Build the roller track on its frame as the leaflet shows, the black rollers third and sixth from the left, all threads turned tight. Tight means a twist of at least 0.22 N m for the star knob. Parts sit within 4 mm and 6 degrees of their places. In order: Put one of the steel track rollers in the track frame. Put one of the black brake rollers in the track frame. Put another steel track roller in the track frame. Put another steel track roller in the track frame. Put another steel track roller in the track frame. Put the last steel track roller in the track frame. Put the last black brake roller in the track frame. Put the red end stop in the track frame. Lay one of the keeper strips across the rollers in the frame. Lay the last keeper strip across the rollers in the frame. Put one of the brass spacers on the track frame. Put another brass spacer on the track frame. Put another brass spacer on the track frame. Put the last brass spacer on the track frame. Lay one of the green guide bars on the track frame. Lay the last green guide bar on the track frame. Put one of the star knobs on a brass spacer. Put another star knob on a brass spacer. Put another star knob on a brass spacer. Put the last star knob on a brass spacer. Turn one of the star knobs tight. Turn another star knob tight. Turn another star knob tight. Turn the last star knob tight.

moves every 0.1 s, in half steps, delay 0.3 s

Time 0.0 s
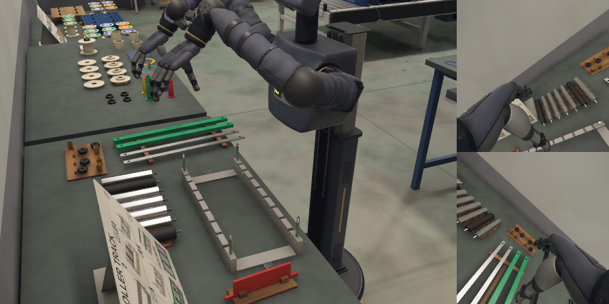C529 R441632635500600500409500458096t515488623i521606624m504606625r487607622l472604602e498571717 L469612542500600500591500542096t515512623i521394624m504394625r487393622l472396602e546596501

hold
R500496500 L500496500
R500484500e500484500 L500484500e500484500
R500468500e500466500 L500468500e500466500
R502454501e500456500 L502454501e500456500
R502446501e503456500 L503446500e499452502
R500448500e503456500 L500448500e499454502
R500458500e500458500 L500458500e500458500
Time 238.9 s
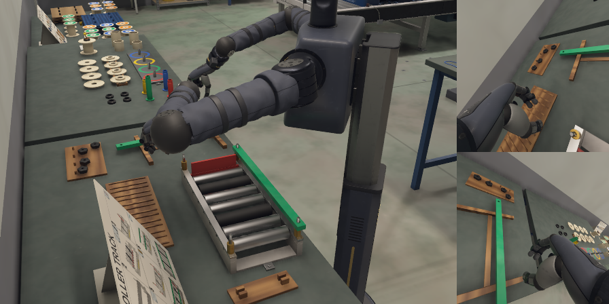C529 R475669671500600500403500525033t515523625i524571625m506571625r490540566l479539559e568605707 L449669569500600500597500475033t514477625i524429625m507430625r490460566l479461560e470611481

hold
hold
hold
hold
hold
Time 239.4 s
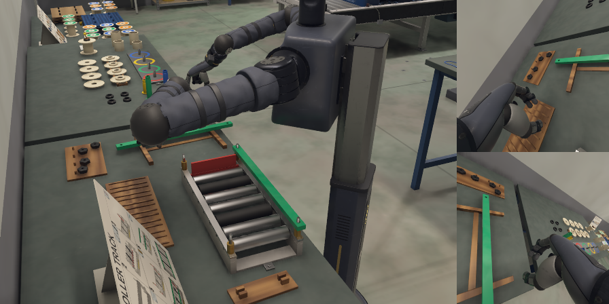C529 R475669678500600500404500530033t515523625i524571625m506571625r490540566l479539559e568605710 L443669576500600500596500471033t514477625i524429625m507430625r490460566l479461560e461611488

hold
R501498498
hold
Lm500499500
R510500498500510500500t500499500i500501500m500501500 L492500512500506500500i500499500
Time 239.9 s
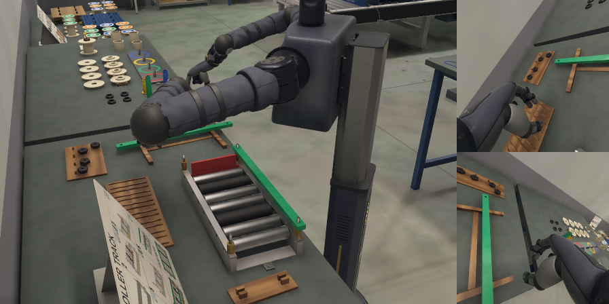C529 R475669678500600500405500530033t515523625i524571625m506571625r490540566l479539559e568605710 L443669577500600500596500470033t514477625i524429625m507430625r490460566l479461560e460611489

R528500492500524500500 L479500530500514500500
R547500486500540500500 L461498554500526500500
R564500482500556500500 L443498578500538500500
R572500478500564500500 L431498597500546500500e475492565
R575502478501566498500 L425500604500550500500e475490571
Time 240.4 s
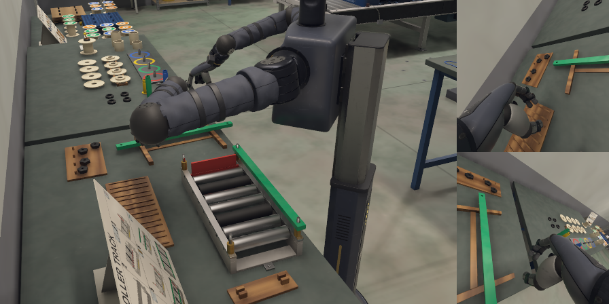C529 R478669677500600500407500538035t515522625i524572625m506572625r490540566l479539559e569605710 L441669580500600500594500466034t514477625i524429625m507429625r490460566l479461560e460611490

R572512478500564497500 L422500604502550501500e477494584
R568526480500558497500 L423500603503550500500e482498590
R549552484500544497500 L427506601503548500500
R526580491500524497500e477536490 L431518597503546503500
R510586498 L443548580502538501500
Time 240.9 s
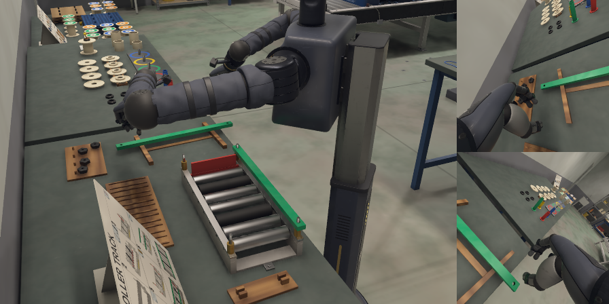C529 R496669672499600500442500582035t515522625i524572625m506572625r490540566l479539559e567609709 L423669604500600499572499431034t514477625i524428625m507429625r490460566l479461560e453610508

R503570500500502500500 L460580555502526501500
R501544498 L478590528502516501500
R503518497 L491574511
L497546500
L501520498
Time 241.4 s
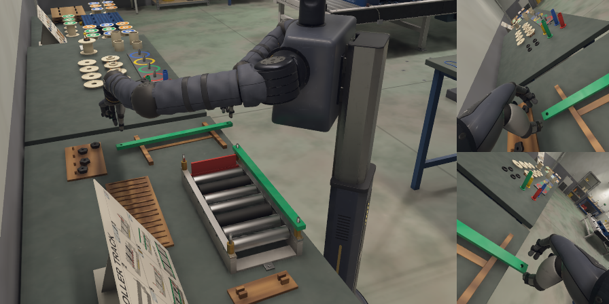C529 R503689670500600500461500592035t515522625i524572625m506572625r490540566l479539559e563619706 L406682628501600499540499408034t514477625i524428625m507429625r490460566l479461560e454620539

hold
hold
hold
R497516503 L498518499
R496534505 L498534499
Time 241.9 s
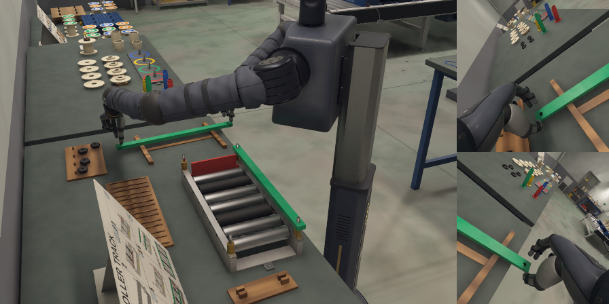C529 R504690670500600500461500592035t515522625i524572625m506572625r490540566l479539559e563619706 L405690628500600500539500408034t514477625i524428625m507429625r490460566l479461560e456624541

R496540505 L500542500500498500500
R497536503 L500536500
R500522500 L500522500
L500506500
hold
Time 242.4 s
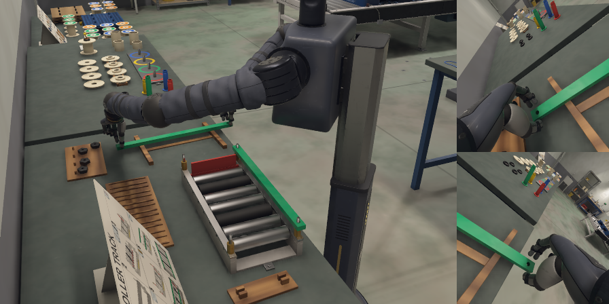C529 R503695671500600500461500592035t515522625i524572625m506572625r490540566l479539559e562622706 L405696628500600500539500408034t514477625i524428625m507429625r490460566l479461560e457627543

R501500498
L500500500
hold
Rt500506500i500495500m500495500 Lt501493499i500504500m500504500
hold
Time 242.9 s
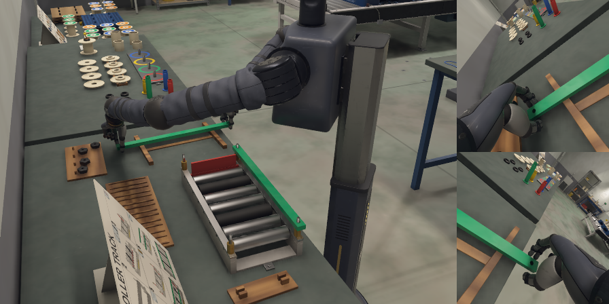C529 R503698671500600500461500592035t515522625i524572625m506572625r490540566l479539559e562623705 L405699628500600500540500408034t514477625i524428625m507429625r490460566l479461560e458629544

Rt500506500i500495500m500495500 Li500504500m500505500
Rt500506500i500495500m500495500 Lt500497500i500504500m500505500
Rt500505500i500495500m500495500 Lt500498500i500504500m500505500
Rt500500499i500494500m500498500 Lt500502500i500504500m499500500
Rt500505498i500498499m500498499 Lt500501500i499500500m500501500
Rt501512496i499496498m500496498r500500498l500500498 Lt500494499i499501500m500503499r500500499
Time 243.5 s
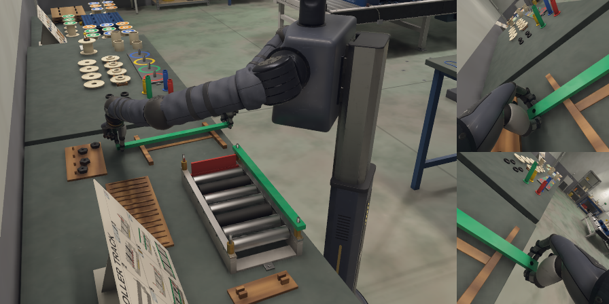C529 R503698671500600500461500592022t515529625i524566626m506566626r490540566l479539559e562623705 L405699628500600500540500408022t515471624i524434625m507434625r490460566l479461560e458629544

Rt501517495i499495498m500495498r500500497 Lt501489498i499504499m500506498r500500497l500500498
Rl501500497 Lt501485496i499506498m499507497l501500497
R500486500t501514496i499493498m499494497r500500497e497488503 L500488500t501487496r500500497
R500464500r500500497l501500498e500478506 L500466500t501487496i499507498m500508497r500500497l501499497e489476488
R500434500l500500498e506468508 L500434500e482458479
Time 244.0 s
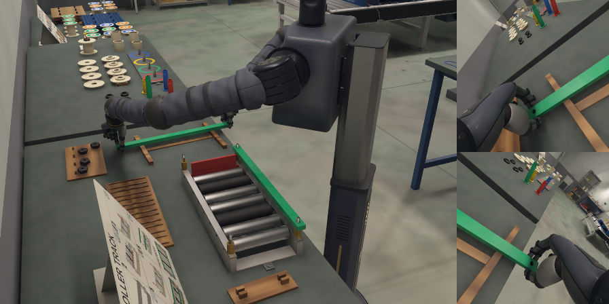C529 R503698671500600500461500592020t515530624i524564625m507565625r490540564l479540558e562623705 L405699628500600500540500408020t515471624i523435625m507435625r490460565l479461559e458629544

R501406498m500494498r500500497l500500498e511458512 L501404498r500500497l500500498e478446473
R501386498e511450512 L501384498r500499497l500500498e481440473
R500378500r500501497l500501498e509448511 L501376498e484438478
R500376500e506446508 L500374500r500499497l500499498e489438482
R500376500e503446505 L500376500e492436488
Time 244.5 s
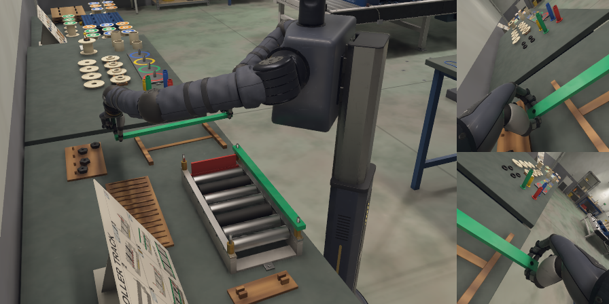C529 R503685671499600500461500592019t515530624i524564625m506565625r490540560l479540555e563617707 L405686628500600500540500408019t515470624i523436625m507436625r490460561l479461555e455621540

R500376500r500501499l500501498e500440503 L500374500e497462497
R500374500e501416498 L500374500r500499499l500499499e497442500
R500376500e505396494 L501380498e500426506
R498380499r499501499e513390488 L501380498e503432508
R500398497e516404485 L500398500e505450512
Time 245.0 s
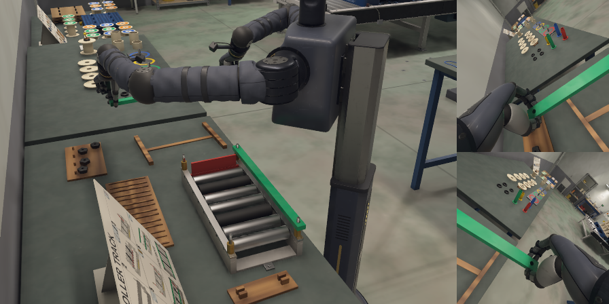C529 R503652671499600500461500592019t515530624i524564625m506565625r490541558l479541552e565602709 L405652628500600500540500408019t515470624i523436625m507436625r490459557l478460552e452606536

R501426498e516432485 L500426500e505464512
R499456502r500502499e511460491 L500456500
R499482502 L500482500
hold
hold
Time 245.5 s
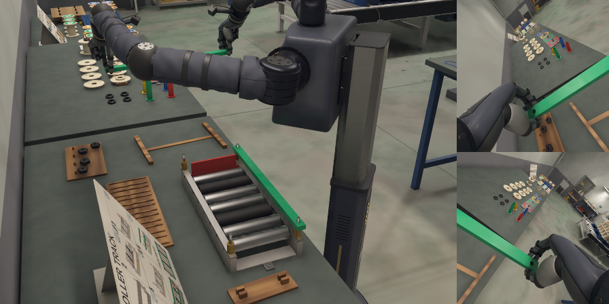C529 R503623670500600500461500592019t515530624i524564625m506565625r490542556l478541551e568577706 L405624628500600500540500408019t515470624i523436625m507436625r490458557l478459552e453590538

L500500500
B500500503
B499500511
B498500522
R497498497500498500500 L500500494 B497500533
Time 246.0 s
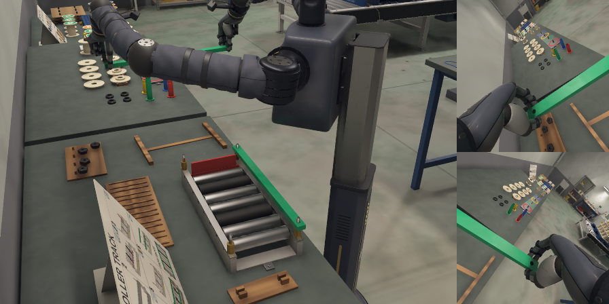C529 R503621671500600500461500592019t515530624i524564625m506565625r490543556l478541551e569575706 L405621628500600500540500408019t515470624i523436625m507436625r490458557l478459552e453589539

B496500543
L500498494 B494500552
L501498496 B494500560
R501498496 B494500566
B493500572
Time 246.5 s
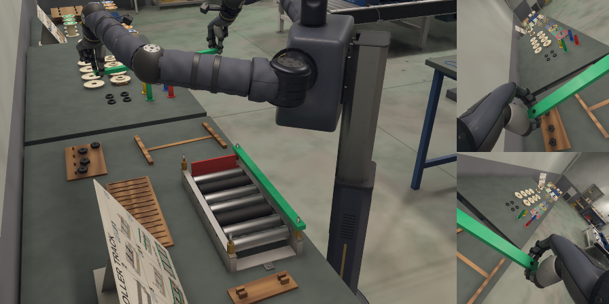C529 R493621661500600500450500586019t515530624i524564625m506565625r490543556l478541551e557575704 L401622607500600500551500414019t515470624i523436625m507436625r490458557l478459552e458589526

L498500499 B493499575
B493499576
B493499577
L503498500 B494499575
R502500501 B494499571
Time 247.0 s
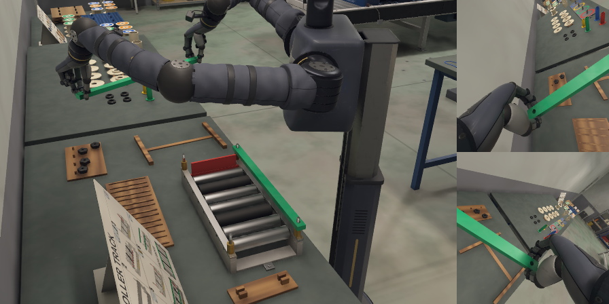C529 R475621635500600500428500570019t515530624i524564625m506565625r490543556l478541551e526575694 L401622558500600500572500430019t515470624i523436625m507436625r490458557l478459552e477589496

Rt502513497 B494499567
B495499559
B496499550
B497499542
L499500504 B498499532
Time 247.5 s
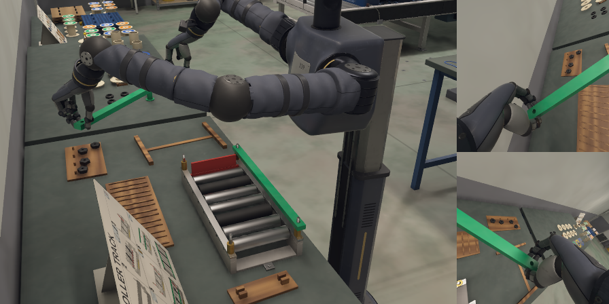C529 R465621605500600500412500548019t515530624i524564625m506565625r490543556l478541551e498575675 L414622511500600500588500452019t515470624i523436625m507436625r490458557l478459552e505589471

R500500503 L498500506 B499499520
B500499509
R500500506 L500498506
hold
hold
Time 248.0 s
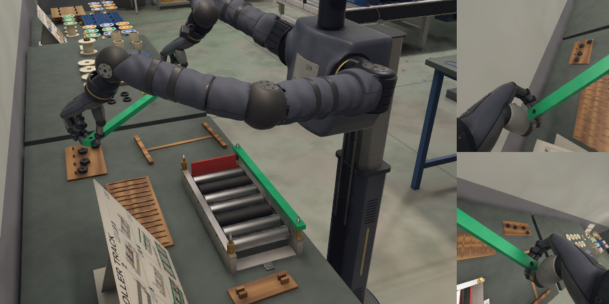C529 R463621591500600500407500537019t515530624i524564625m506565625r490543556l478541551e486575663 L424622492500600500593500463019t515470624i523436625m507436625r490458557l478459552e520589462

hold
R504516495500492500500 L532518485500492500500 B500500500
R505538494500484500500 L565536474500484500500
R509556489500476500500 L595554464500476500500
R510564485500470500500 L615564457500470500500
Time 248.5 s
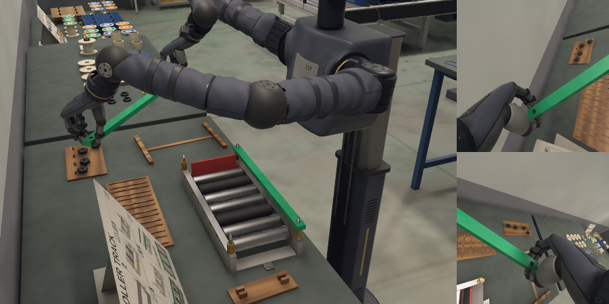C529 R463622591500600500407500537019t515530624i524564625m506565625r490543556l478541551e486575663 L424622492500600500593500463019t515470624i523436625m507436625r490458557l478459552e521589462

R510570482500468500500 L625572461500468500500
R509570481499468502500 L625572466501468498500e603518434
R507572477499468502500 L624572468501470498500i500505499m499507498r500499499l500499499e604520445
R508572473500468500500 L624572470501470498500e603526455
R508572467500468500500e486526488 L624572473500468497500e597528465
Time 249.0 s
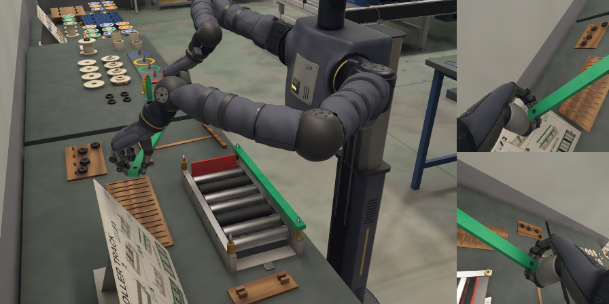C529 R465638588500600500401500512019t515530624i524564625m506565625r490543556l478541551e485583666 L453639482499600499599501488019t515470624i523436625m507436625r490458557l478459552e543595440

R508570464499468502500e485524484 L623572478500468497500e593526475
R507570461499468502500 L622572482500468497500e594524481
R507568461500470500500 L618570486500470500500e589522490
R506560468500476500500 L593562491498476499500
R504546477499484502500 L561548495500484497500
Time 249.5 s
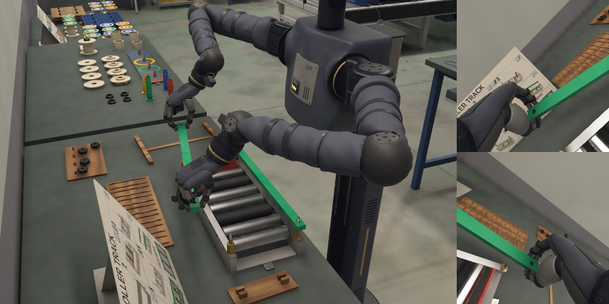C529 R467658579500600500402500482019t515530624i524564625m506565625r490543556l478541551e482591663 L486658475500600500598500518019t515470624i524436625m506436625r490457556l478458551e571601429

R502526489497492500500 L528528498
R500508497
R500500500
hold
R501500498 L500502500
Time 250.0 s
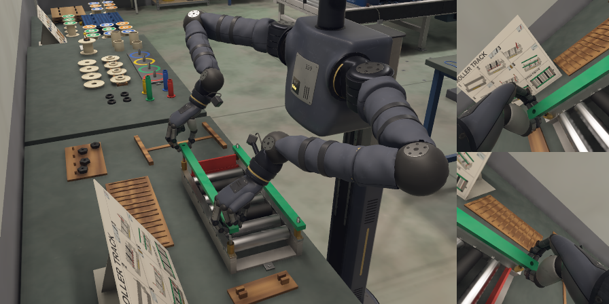C529 R468670573500600500406500466019t515530624i524564625m506565625r490543556l478541551e478598658 L504670473500600500594500534019t515470624i524436625m506436625r490457556l478458551e587606428

R498510499 L497512500
R496520499 L496524499
R497522500 L497524500
R498518499 L499520502
R500510500
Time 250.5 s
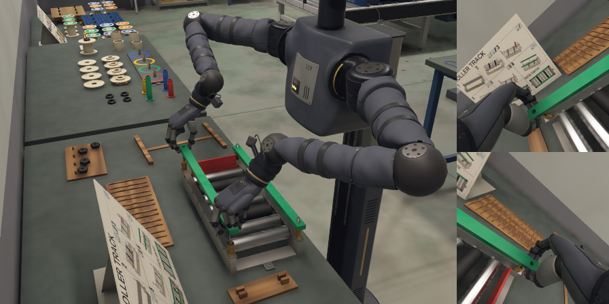C529 R468672573500600499406500466019t515530624i524564625m506565625r490543556l478541551e478598658 L504672473500600500594500533019t515470624i524436625m506436625r490457556l478458551e586606428

hold
L502500501
hold
hold
R502508501 L500506500
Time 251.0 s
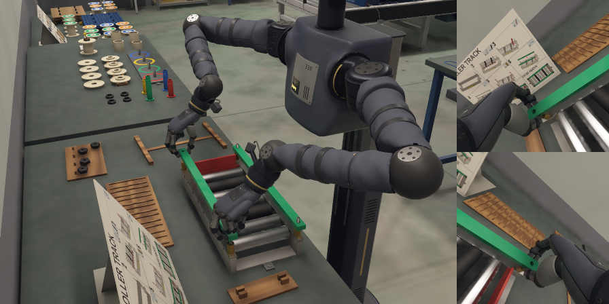C529 R468675573500600499406500466019t515530624i524564625m506565625r490543556l478541551e477601658 L504676473500600500594500533019t515470624i524436625m506436625r490457556l478458551e585608428

R502514501 L499512502
R502516501 L499516502
R500514500 L500514500
L502508501
R501502498
hold
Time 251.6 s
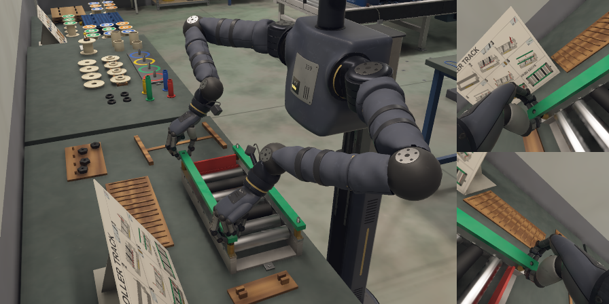C529 R468678573500600499406500466019t515530624i524564625m506565625r490543556l478541551e477602657 L503678473500600500594500533019t515470624i524436625m506436625r490457556l478458551e585609428

hold
R500508500e497496495 L500508500
R498516499e495500490 L500516500
R498512499e498506496 L502512501
Lt502487497i499506498m500508497
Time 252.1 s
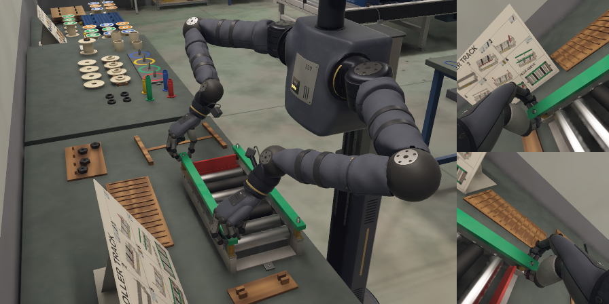C529 R468679573500600499406500466019t515530624i524564625m506565625r490543556l478541551e477603657 L504679473500600500594500533019t515470624i524436625m506436625r490457556l478458551e585609428

hold
hold
Rt501510497i499494498m500495498 L500500500t501490497i499504499m499505498
R501500498t500503499i500498499m500498499 Lt500497499i500502500m500502499
Rt500499500i500501500m500501500 Lt500501500i500499500m500499500
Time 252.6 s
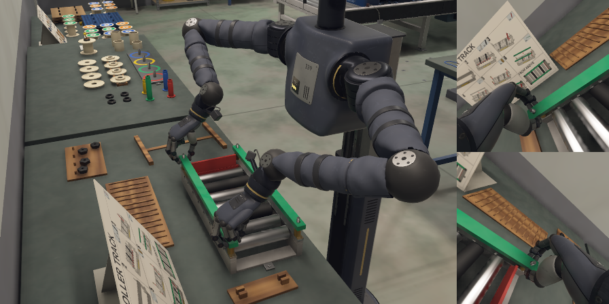C529 R468681573500600499406500466020t515530624i524564625m507565625r490543556l478541551e477603656 L504682473500600500594500533020t515471624i523436625m506436625r490457556l478458551e584610428

Rt500498500i500502500m500503500 Lt500502500i500498500m500498500
Rt500497500i500504500m500504500 Lt500503500i500496500m500497500
Rt500496500i500505500m500504500 Lt500504500i500496500m500496500
Rt500495500m500503500r500498503l500500503 Lt500504500i500496500m500495500r500502504l501502504
Rr500499503l500499503 Lr500501504l500501503
Rr500498506l501498506 Lr500502507l501502506
Rr500499503l500499504
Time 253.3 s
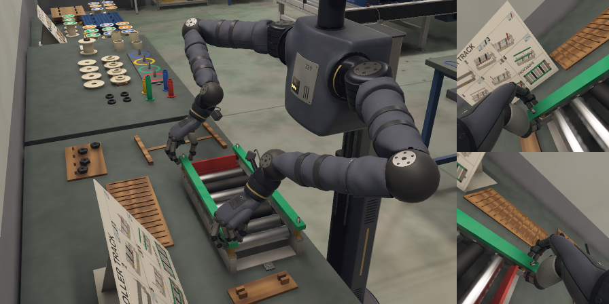C529 R468681573500600499406500466029t515525624i524569625m507569625r490543556l478541551e476603656 L504682473500600500594500533028t515475624i523431625m506432625r490457556l478458551e584610428

Rl500500503 Lr500500504l500500502
Rr500498503l500500502 Lr500500502l500500502
Lr500500502
Rr500499503
Rr500500502l501500501 Lr500500501l500500501
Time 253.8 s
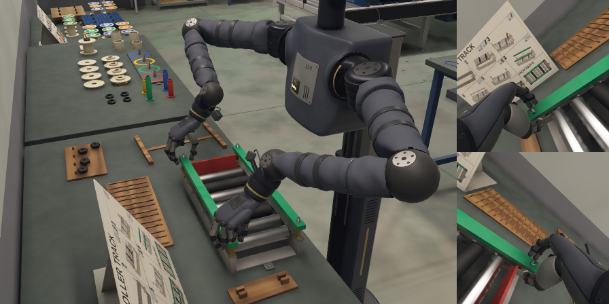C529 R468681573500600499406500466033t515523624i524571625m507570625r490541561l478540557e476603656 L504682473500600500594500533032t515477624i523430625m506429625r490459564l478460557e584610428

R500496500t500496500i500504500m500505500 L500496500
R500476500r500501501 L500474500
R497454503r500501501l500499501 L503446497l501500501
R488442511502502501500 L510426479500502500500
R470444522502504501500 L521420457500506500500
R442464542500506500500e533472545 L536430425500512500500
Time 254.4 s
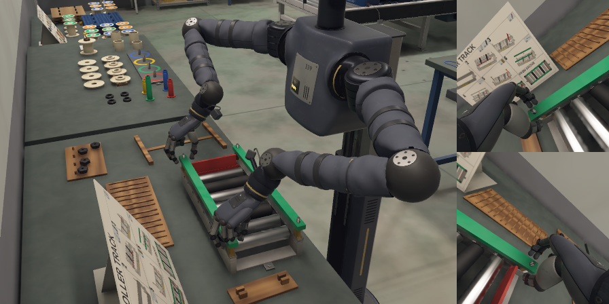C529 R468679573500600499406500466039t515520624i524574625m507574625r490540565l479540559e477602657 L504679473500600500594500533032t515477624i523430625m506429625r490459565l478460559e585609428

R415486561500510500500 L547444398500516500500
R401498570500510500500 L550452385500516500500
R397500575500510500500 L552454383500516500500e606496537
R393500577500512500500e526498528 L551452388500516500500e584502534
R394500575500512500500e517496517 L547454395500516500500e561506527
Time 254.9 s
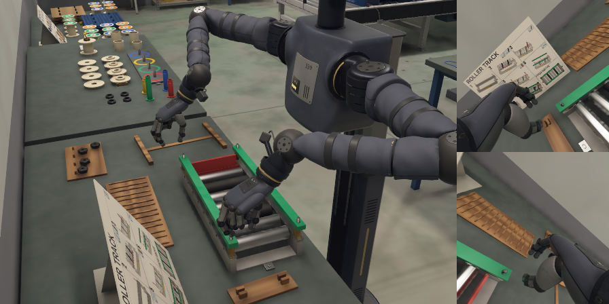C529 R455669582500600500404500471041t515519624i524575625m507575625r490540566l479539560e483596667 L511661457500600500597500526032t515477624i523430625m506429625r490459566l479460560e607601430

R396498574500512500500e508496507 L537466415500514500500
R396500574502512501500e500500500 L527478441500510500500
R394500575500512503500e494500495 L514488472
R394500575499510502500e486496485 L502496491
R394502575500510500500
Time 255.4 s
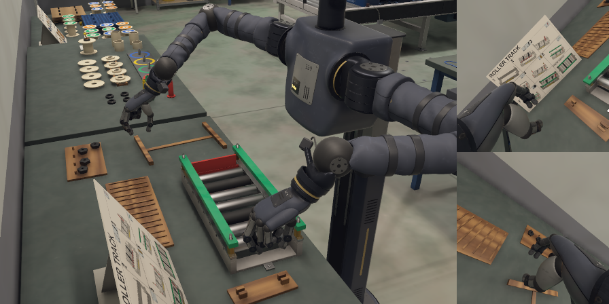C529 R427669602501600500402501481041t515519624i524575625m507575625r490540566l479539560e490596674 L524649429499600500599501512032t515477624i523430625m506429625r490459566l479460560e628601438

R396502574502512501500
R400516572502512501500 L500500500
R405536566502510501500
R425568552502508501500
R450590536500506503500
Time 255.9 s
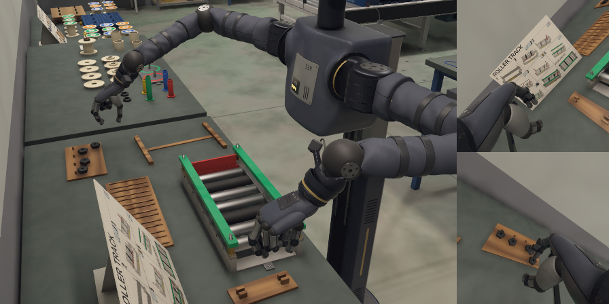C529 R398669622501600500400501491041t515519624i524575625m507575625r490540566l479539560e485596669 L526647425500600500599500510032t515477624i523430625m506429625r490459566l479460560e629601439

R476586519
R492564506e485532471 L500500500500502500500
R498534499e492514482
hold
R503502497
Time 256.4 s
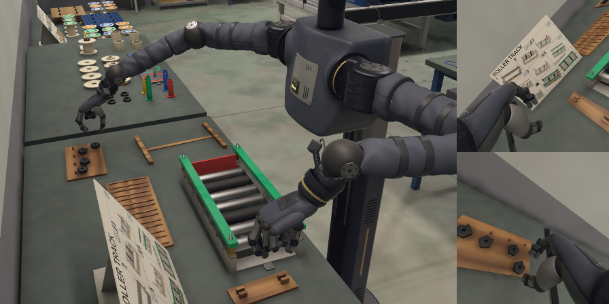C529 R381686634500600500400500498041t515519624i524575625m507575625r490540566l479539560e477607656 L525648425500600500599500510032t515477624i523430625m506429625r490459566l479460560e629601439

hold
hold
R498520499500502500500
R497538497501504498500
R497546497
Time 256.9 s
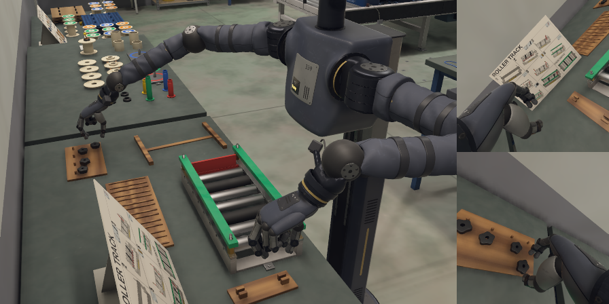C529 R381690634500600500400500498041t515519624i524575625m507575625r490540566l479539560e476609654 L526648425500600500600500509032t515477624i523430625m506429625r490459566l479460560e628601438

R498542499 L500500500
R502526501
hold
hold
hold
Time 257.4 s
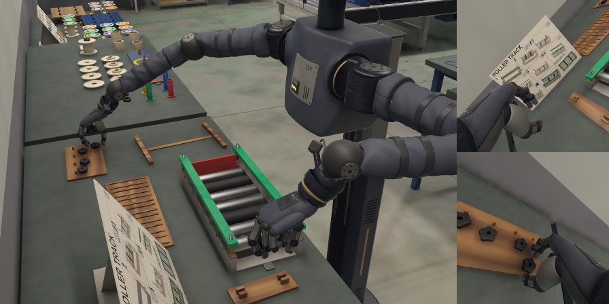C529 R380699634501600501400501499041t515519624i524575625m507575625r490540566l479539560e474615649 L525648425500600500600500509032t515477624i523430625m506429625r490459566l479460560e628601438

Rt500505500i500496500m500496500
Rt500506500i500495500
Rm500496500
Rt500505500i500495500m500496500
Rt500504500i500495500m500496500
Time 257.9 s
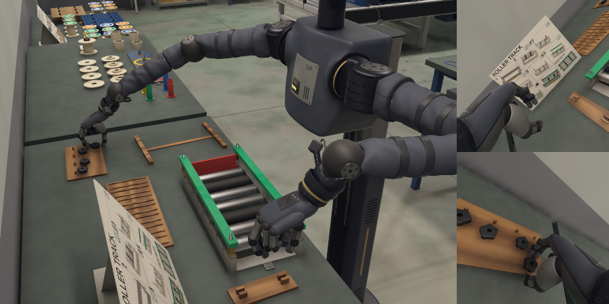C529 R380700634500600500400500499040t515520624i524574625m507575625r490540566l479539560e474616649 L526648425500600500600500509032t515477624i523430625m506429625r490459566l479460560e628601439

Rt500499500i499500500m500496500
Rt501503499i499499500m500499500
Rt501509498i499497499m500498499r500500498l500501498
Rt501512497i500495499r500500497l501500497
Rt500509498i500496499l501500497
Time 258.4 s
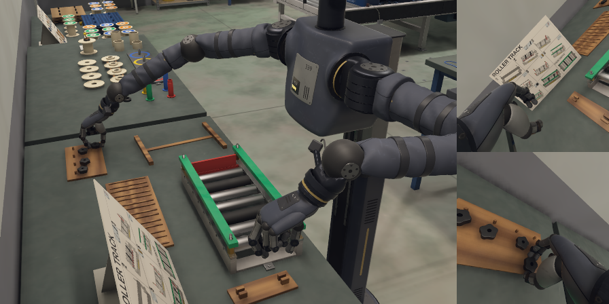C529 R380700634500600500400500499030t514524625i524568626m507569625r490540566l479539560e474616649 L526648425500600500600500509032t515477624i523430625m506429625r490459566l479460560e628601439

R500496500i500495499m500496499r500500497l501501497
R500474500r500500497l501500497
R500444500l500500498
R503410497500496500500r500500497l500500498
R510386495500490500500l500500498e519432546
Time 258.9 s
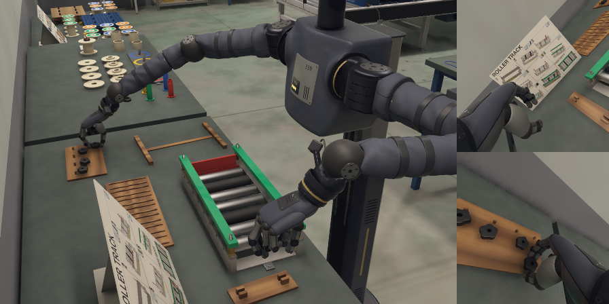C529 R380700634500600500400500499028t515526624i524569625m507570625r490540563l479539556e474616649 L526648425500600500600500509032t515477624i523430625m506429625r490459566l479460560e628601439

R527386481500472500500t501509499r500501497l500501498e531440556
R546406469498452499500t501510498i499494499m499495498l500501498e535460560
R558440461498438499500t501511497r500501498e537484551
R564472455498430499500l500501499e528502541
R566494452498426499500r499501499l500501499e523512528
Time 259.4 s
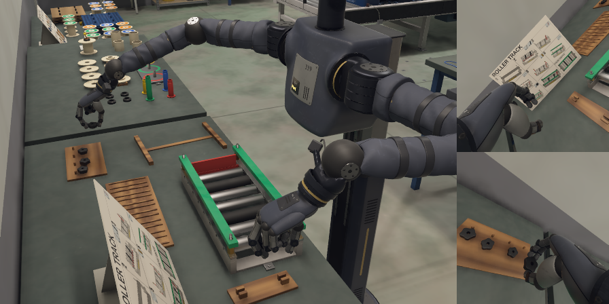C529 R383676632500600501401500489028t514526624i524569625m507569625r490540559l479540553e479602660 L526648425500600500600500509032t515477624i523430625m506429625r490459566l479460560e628601439

R566498452498426499500t501511498
R566500452498426499500
R566502452498426499500r500501499
R566502452498426499500
R566502452498428499500e494506492
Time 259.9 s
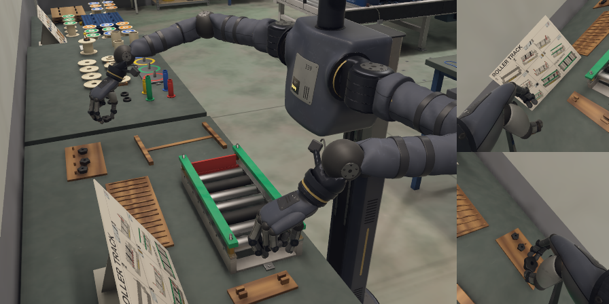C529 R400667620500600501426500433027t515526624i524569626m506569625r490542557l478541551e486601670 L525648425500600500600500509032t515477624i523430625m506429625r490459566l479460560e628601439

R566504452500428497500e489504485
R568502450500426497500e482504479
R568502450498426499500
R566500452498426499500
R568502453500426497500
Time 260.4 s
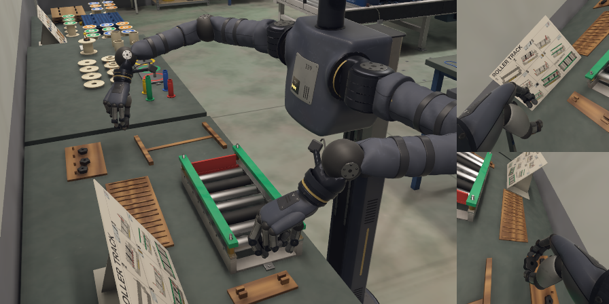C529 R417667608500600500485500401027t515526624i524569626m506569625r490542556l478542551e486604669 L526647425500600500600500509032t515477624i523430625m506429625r490459566l479460560e628601439

R566502452501428498500
R566502452500428500500e473500461
R566502452498428499500e475498459
R566500452500428497500e471502451
R568502453501428498500e473504449
